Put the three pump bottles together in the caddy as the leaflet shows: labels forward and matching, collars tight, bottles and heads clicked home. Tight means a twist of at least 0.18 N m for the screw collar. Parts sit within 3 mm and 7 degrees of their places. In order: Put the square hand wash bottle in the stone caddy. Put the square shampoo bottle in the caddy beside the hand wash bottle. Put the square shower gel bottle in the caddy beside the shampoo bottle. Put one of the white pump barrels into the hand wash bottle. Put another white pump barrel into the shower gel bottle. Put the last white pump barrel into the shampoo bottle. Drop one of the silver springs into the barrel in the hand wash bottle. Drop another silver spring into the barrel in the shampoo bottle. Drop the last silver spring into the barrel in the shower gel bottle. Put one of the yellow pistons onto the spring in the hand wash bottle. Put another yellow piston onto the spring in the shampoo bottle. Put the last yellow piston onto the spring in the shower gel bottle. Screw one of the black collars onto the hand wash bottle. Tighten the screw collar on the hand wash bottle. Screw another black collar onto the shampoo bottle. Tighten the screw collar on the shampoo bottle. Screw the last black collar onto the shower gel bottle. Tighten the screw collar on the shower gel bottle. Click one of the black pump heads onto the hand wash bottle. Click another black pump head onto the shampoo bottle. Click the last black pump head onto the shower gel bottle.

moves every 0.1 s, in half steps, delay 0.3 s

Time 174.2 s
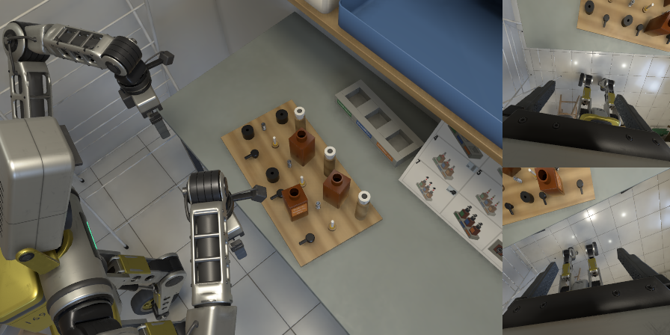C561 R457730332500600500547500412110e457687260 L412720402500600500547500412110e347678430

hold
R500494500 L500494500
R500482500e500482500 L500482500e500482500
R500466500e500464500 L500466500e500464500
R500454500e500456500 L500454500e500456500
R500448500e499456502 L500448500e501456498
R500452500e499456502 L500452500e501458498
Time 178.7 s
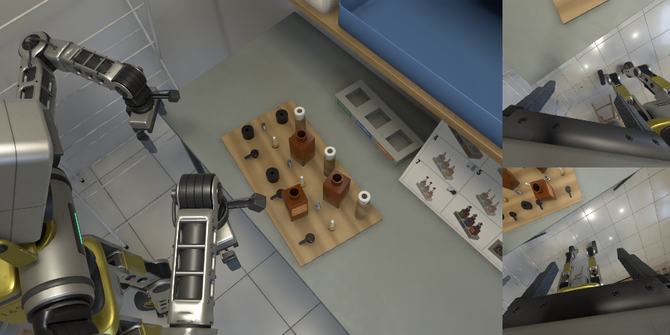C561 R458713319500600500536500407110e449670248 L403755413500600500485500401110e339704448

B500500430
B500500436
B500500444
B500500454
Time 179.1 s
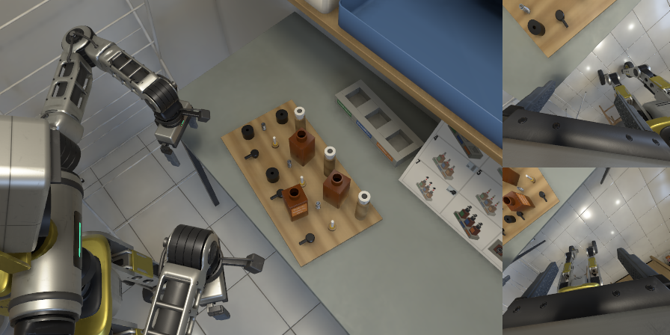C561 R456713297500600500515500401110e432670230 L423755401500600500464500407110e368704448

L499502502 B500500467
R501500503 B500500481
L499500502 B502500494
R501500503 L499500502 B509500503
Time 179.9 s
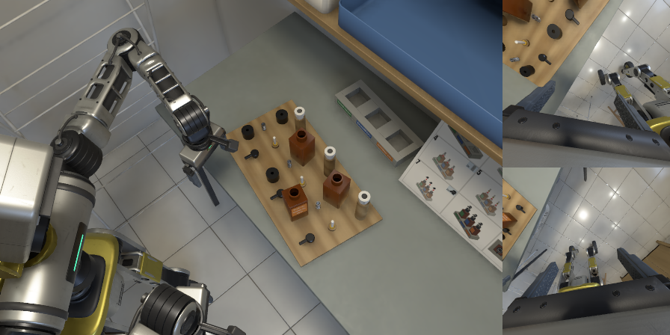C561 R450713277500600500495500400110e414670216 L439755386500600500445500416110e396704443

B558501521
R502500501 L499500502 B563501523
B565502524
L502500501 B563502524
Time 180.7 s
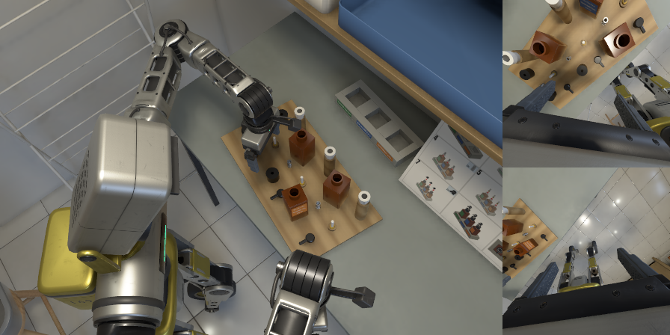C561 R501713289500600500506500400110e472670224 L477755396500600500456500410110e426704447

B526500510
B514500505
hold
hold
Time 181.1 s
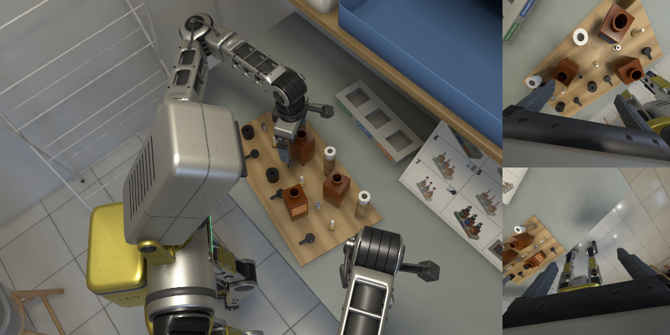C561 R524713297500600500512500401110e498670230 L494755402500600500461500408110e440704450

hold
hold
hold
L501504510500510500500
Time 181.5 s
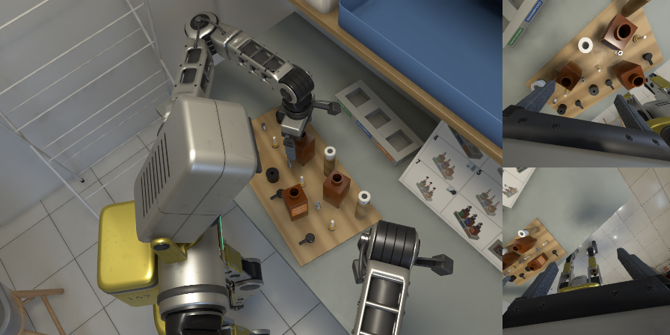C561 R527713298500600500513500401110e502670231 L496755402500600500462500408110e442704451

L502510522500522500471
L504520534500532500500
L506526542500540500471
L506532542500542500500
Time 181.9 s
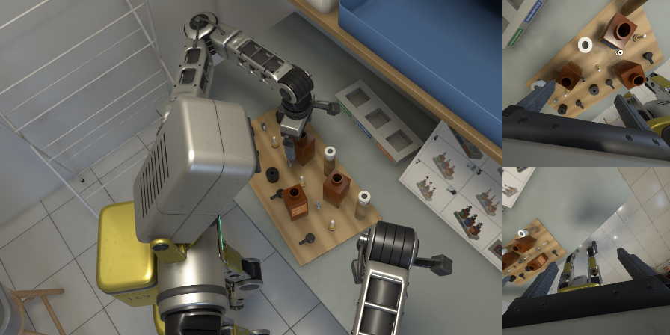C561 R527713298500600500513500401110e502670231 L496755403500600500459500409110e442704451

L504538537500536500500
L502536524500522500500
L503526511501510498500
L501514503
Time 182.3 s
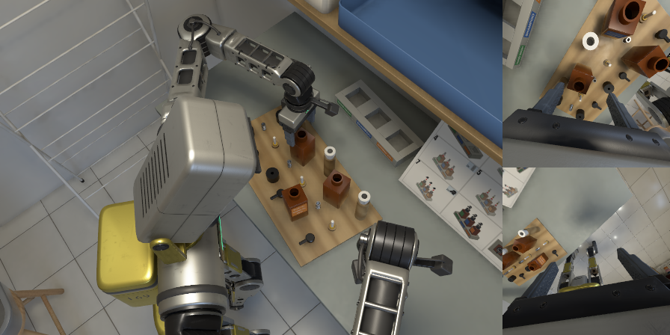C561 R527713298500600500513500401110e502670231 L497761411500600500435500424079e437706451

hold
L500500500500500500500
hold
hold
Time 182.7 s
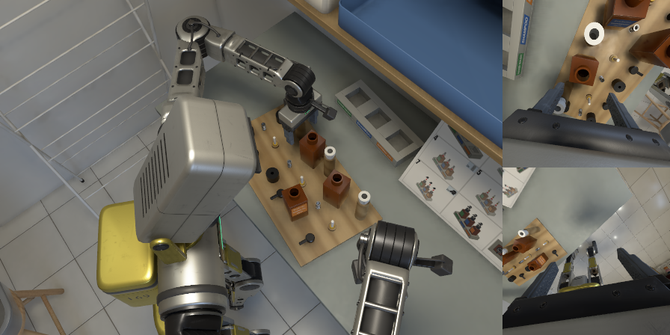C561 R527713298500600500513500401110e502670231 L498766415500600500427500431079e435707451

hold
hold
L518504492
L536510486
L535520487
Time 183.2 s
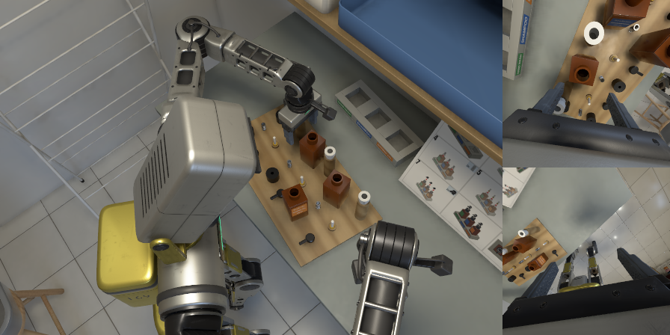C561 R527713298500600500513500401110e502670231 L498766415500600500427500431079e435707451

L523534492
L511554497
L503570499
L500564500
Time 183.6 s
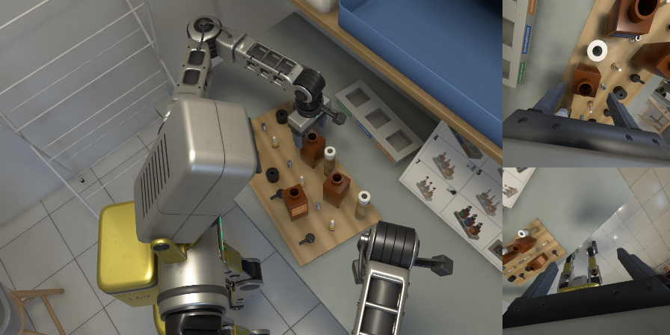C561 R527713298500600500513500401110e502670231 L504770412500600500427500431079e442707451

L500546500
L500524500
hold
hold
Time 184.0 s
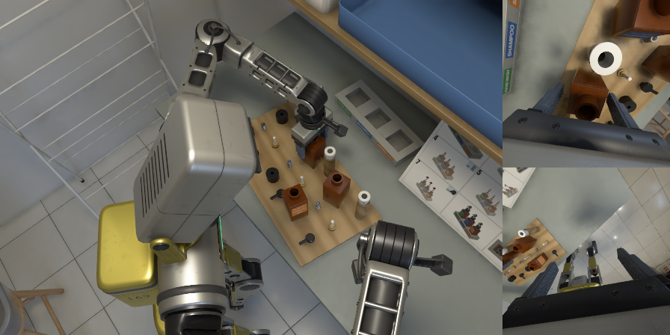C561 R527713298500600500513500401110e502670231 L505783412500600500427500431079e446710450

L498500499500500500460
hold
hold
hold
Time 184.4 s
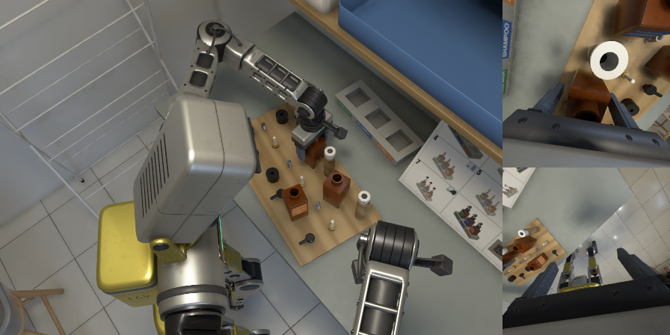C561 R527713298500600500513500401110e502670231 L505785412500600500427500431078e446710450

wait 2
L503486504
L507476508500494500500
L519474522501480498500
L533478539501464498500e503488502
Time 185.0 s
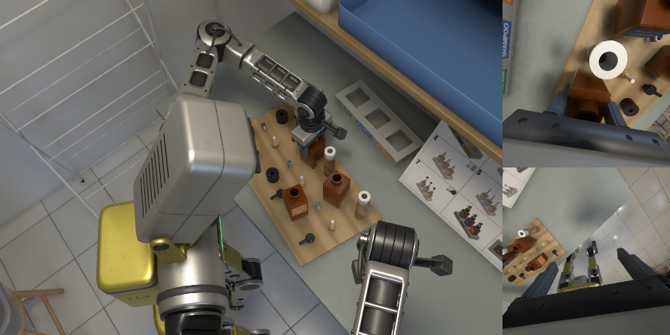C561 R527713298500600500513500401110e502670231 L505785412500600500427500431053e446710450

L549476560500448496500
L563468575501436494500
L572466589504424493500
L578468597504416493500
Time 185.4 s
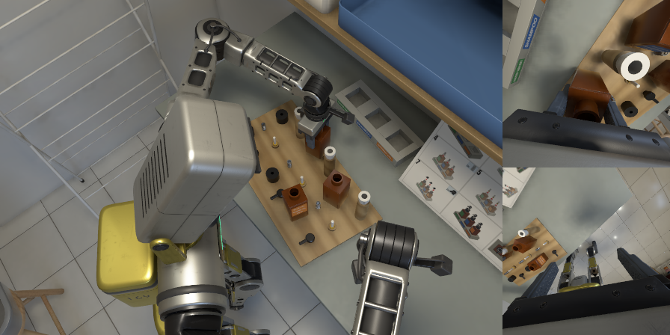C561 R527713298500600500513500401110e502670231 L510779419501600500443501418053e446709450

L581480601506414494500
L577494596507418495500e563496483
L564504582506430497500e564498476
L552508566506444497500e557500477
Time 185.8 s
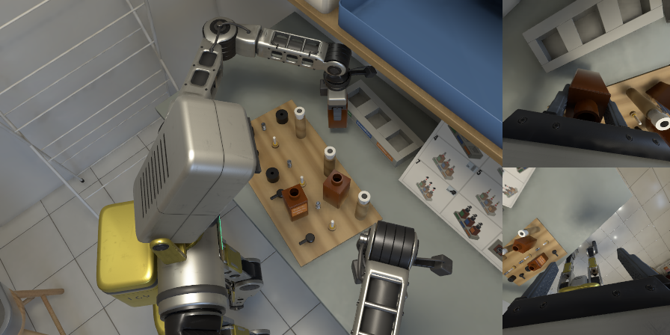C561 R527713298500600500513500401110e502669231 L526772439505600504498504400053e452708449

L536512546505460498500
L524508530504476497500
L511506513503488499500
L503502504
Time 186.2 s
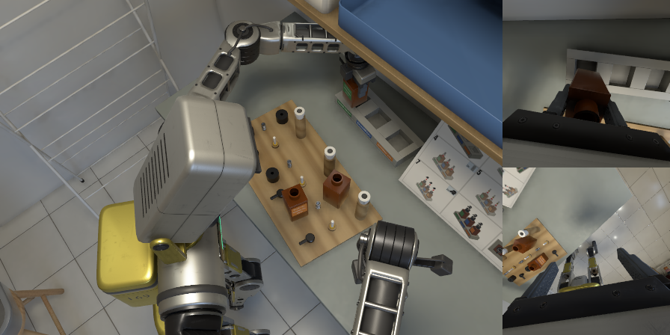C561 R527713298500600500513500401110e502669231 L539773455503599510546507412053e465707444

hold
L500500500
hold
hold
hold
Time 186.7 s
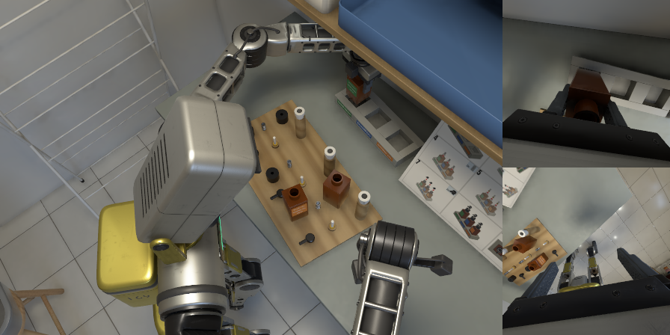C561 R527713298500600500513500401110e502670231 L541774458502599511553508416053e469708442

hold
L500504500498502499500
L500506500
L500508500
L502508501501500498500
L502508501
L499506497
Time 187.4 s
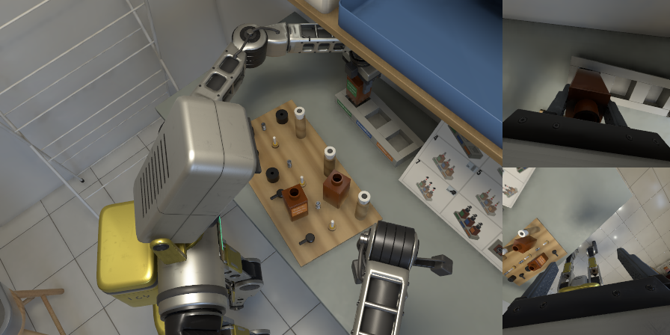C561 R527713298500600500513500401110e502670231 L541775458503599511552508415053e469708442

L498504492
L498504492499500502500
L499506497496500503500
L500508500493500501500
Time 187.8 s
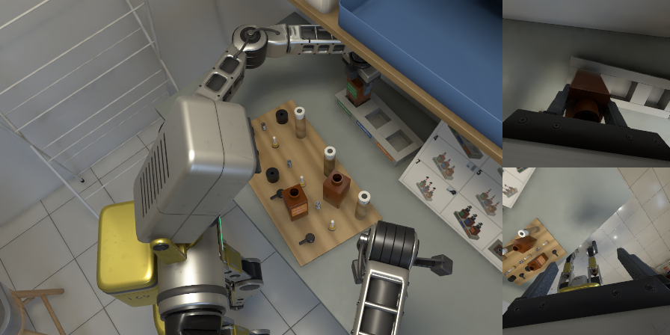C561 R527713298500600500513500401110e502670231 L542777458504599511552508415053e469709442

L500512500493500501500
L502512501492500502500
L502510501492500502500
L501510503490500501500
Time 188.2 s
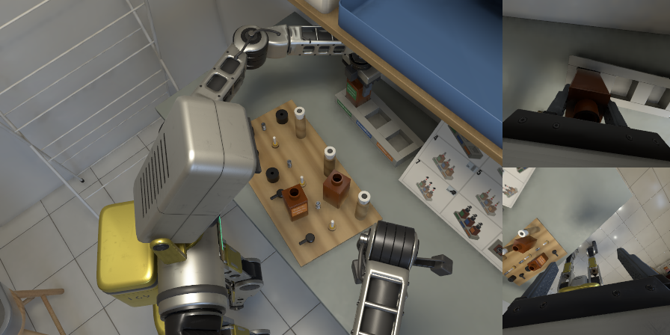C561 R527713298500600500513500401110e502670231 L541778457503600510552507415053e469710442

L501510503
L501510503495500502500
L501510503495500502500
L501510503
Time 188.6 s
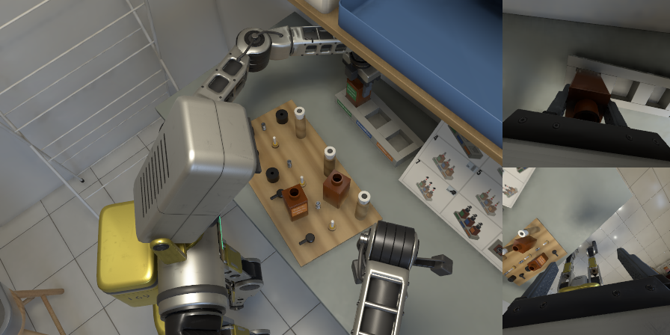C561 R527713298500600500513500401110e502670231 L542780458502600504552502414053e471711441

L502510501
L502510501
L500510500
L500510500
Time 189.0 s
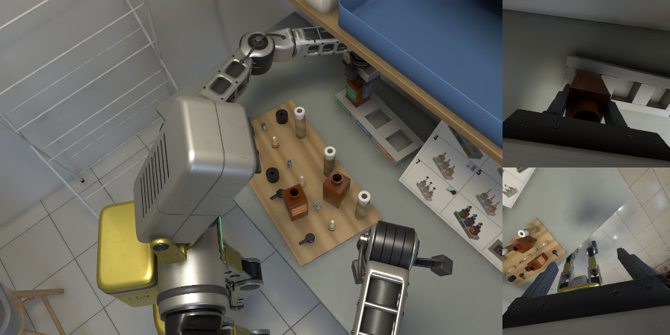C561 R527713298500600500513500401110e502670231 L542782459501600500552500414053e473713440

L500512500
L500516500
L500520500
L500526500
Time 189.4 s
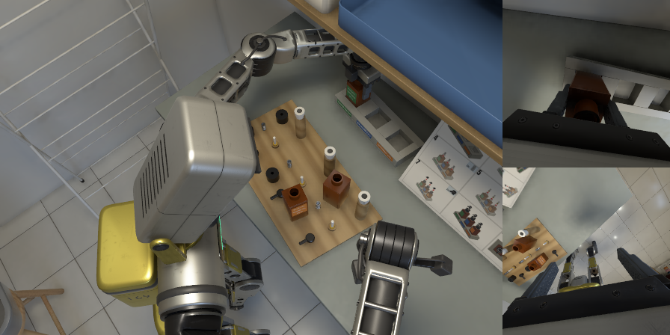C561 R527713298500600500513500401110e502670231 L542784459501600501552500415053e474714439

L500530500
hold
L502504501
L500504500
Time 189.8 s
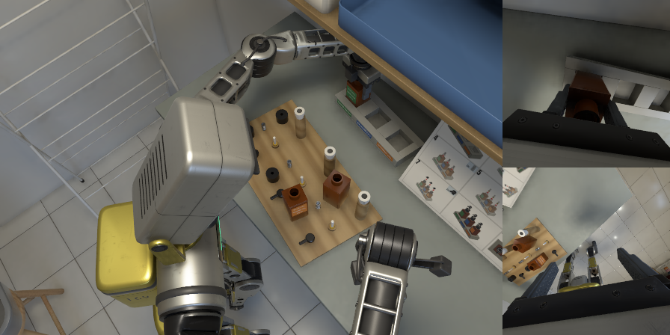C561 R527713298500600500513500401110e502670231 L542784459501600501552500415053e474714439

hold
hold
hold
hold
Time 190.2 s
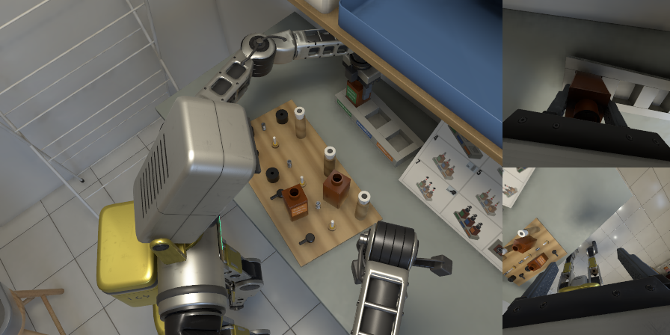C561 R527713298500600500513500401110e502670231 L542784459501600501552500415053e473714439

L500500500500500500500
hold
hold
hold
L500502500500500500514
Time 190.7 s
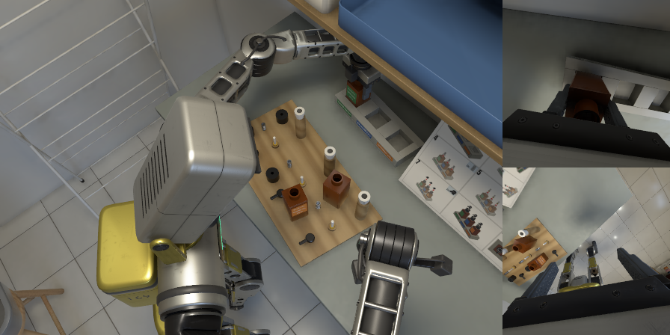C561 R527713298500600500513500401110e502670231 L542784459501600501552500415053e473714439

hold
hold
hold
hold
hold
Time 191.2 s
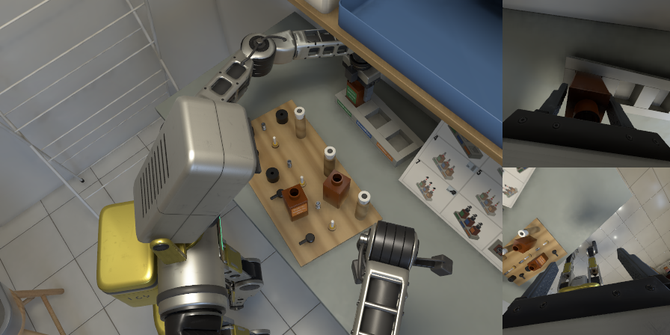C561 R527713298500600500513500401110e502670231 L542784459501600501552500415067e473714439

L500482500499500502500
L498462499
L498448499
L497446498
L488456484500504500500
L477472467500510500500
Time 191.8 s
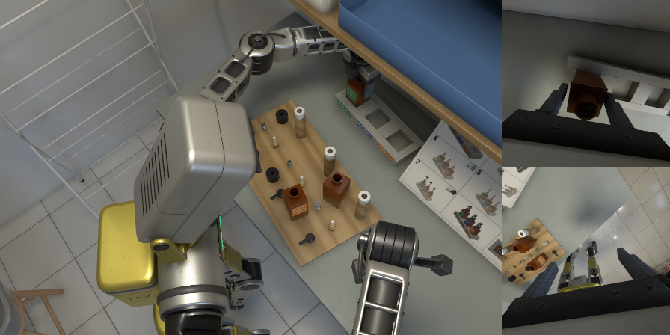C561 R527713298500600500513500401110e502670231 L542779459500600500552500415067e473712440

L467478445499518502500
L461476423499524502505
L461476402499534502500
Re500500500 L466478385500544500507e476486510
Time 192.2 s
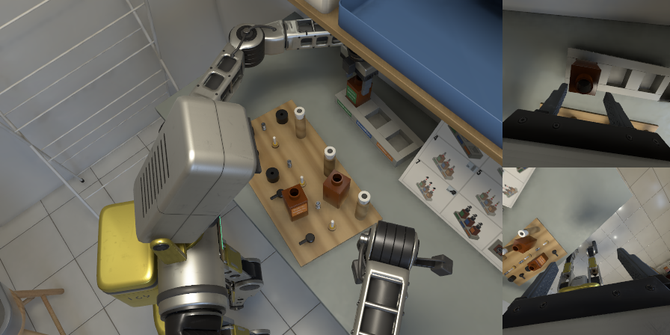C561 R527713298500600500513500401110e502670231 L538771454501600501548500412067e468709443

L472482374499550502500
L474488371497552501504
L475492369497556501500
L474496371499558502500
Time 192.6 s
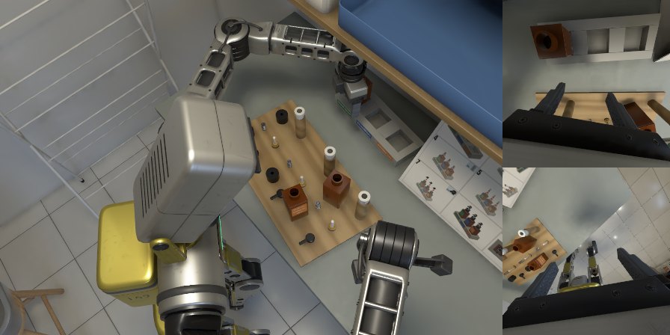C561 R527713298500600500513500401110e502670231 L530765431501600501521501402076e460706446

L472500374499560502500e544494479
L471504380499560502500e549492475
L475506398499554502500
L479510419499546502500
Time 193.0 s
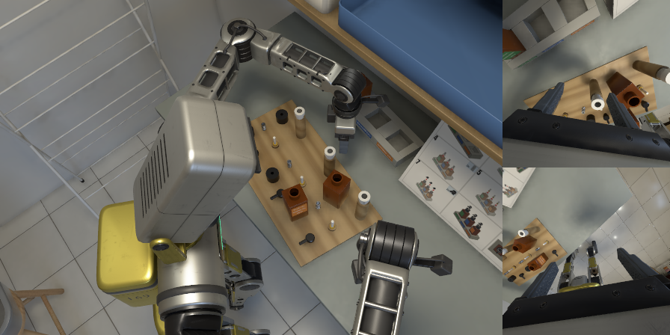C561 R527713298500600500513500401110e502670231 L525764403500600501479501402080e464706445

L484508443497534501500
L491506463498522499500
L496504482
hold
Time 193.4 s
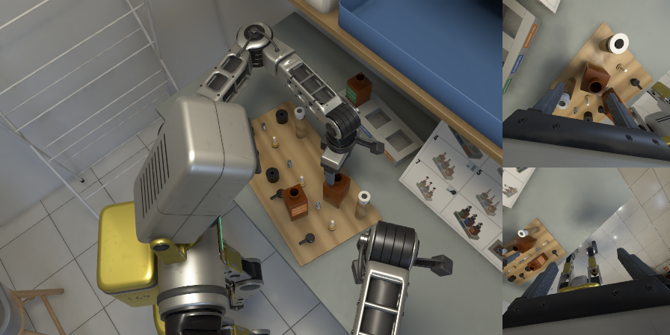C561 R527713298500600500513500401110e502670231 L519765383500600501444500417080e474705440

L499502502499500502500
hold
L500500500
hold
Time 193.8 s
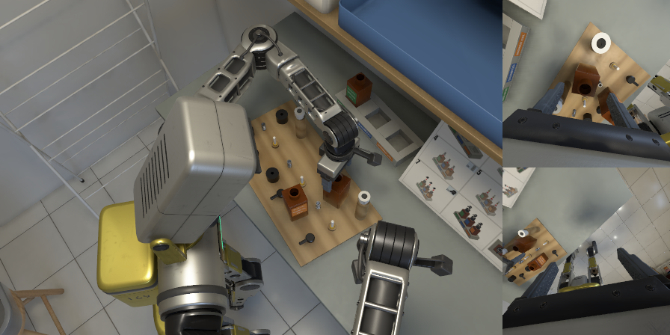C561 R527713298500600500513500401110e502670231 L518766379500600500438500421080e476706438

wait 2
L502520501
L502544501
L501564503501502498500
L502574501
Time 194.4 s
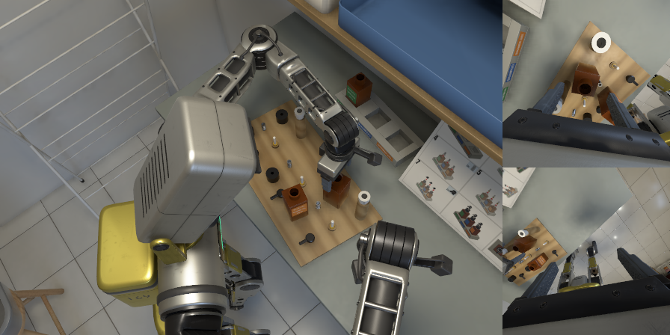C561 R527713298500600500513500401110e502670231 L518766380500600500438500421080e476706438

L500564500e506522494
L500544500e506512494
L500524500
hold
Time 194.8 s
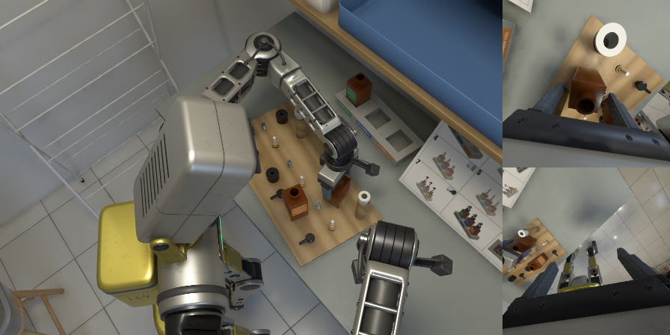C561 R527713298500600500513500401110e502670231 L519781380500600500438500422080e477711437

hold
L500498500500500500460
L500498500500500500460
L500500500500500500474
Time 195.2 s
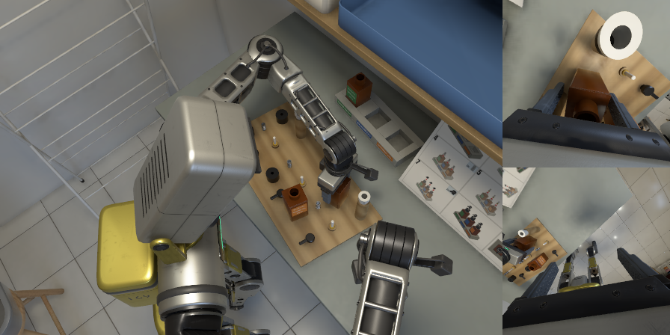C561 R527713298500600500513500401110e502670231 L519785380500600500438500422080e477713437

L500500500
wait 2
L502488501
L506476506500496500500
L520476518498486499500
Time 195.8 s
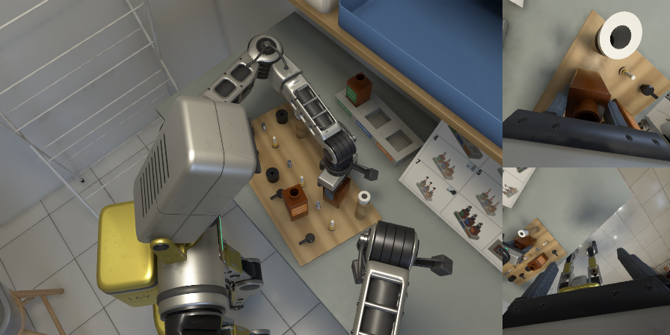C561 R527713298500600500513500401110e502670231 L519785380500600500438500422053e477713437

L533482535497476498500
L547480554497464498500
L557476569497452498500
L561472587495444497500
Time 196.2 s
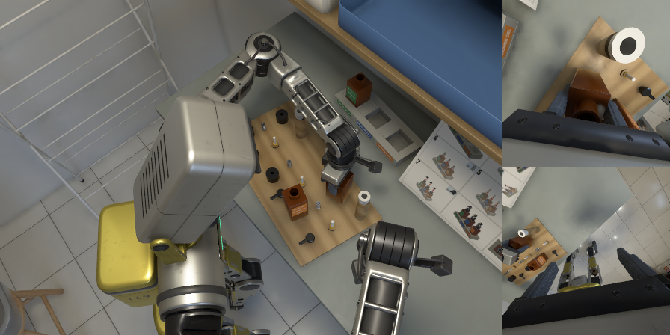C561 R527713298500600500513500401110e502670231 L522781383501600499443500417053e477712437

L560470601493438496500
L556470608493436496500e485486510
L555476611496436495500
L553488610498438495500
